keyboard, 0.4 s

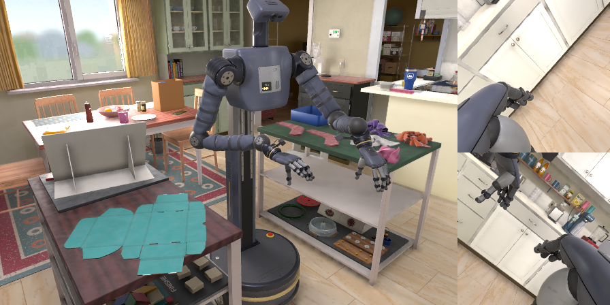R 270 561 1198, 35 87 -36, 60 -50 -62, 96, tips 15 -12 123, 21 106 124, 4 106 125, -13 107 122, -28 104 102. L 520 554 1146, 0 100 0, -36 0 93, 96, tips 15 12 123, 21 -106 124, 4 -106 125, -13 -107 122, -28 -104 102. Base. Camera 1468, -1 34 94, 100 2 0

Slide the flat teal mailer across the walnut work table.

B 121 -4 -3.9
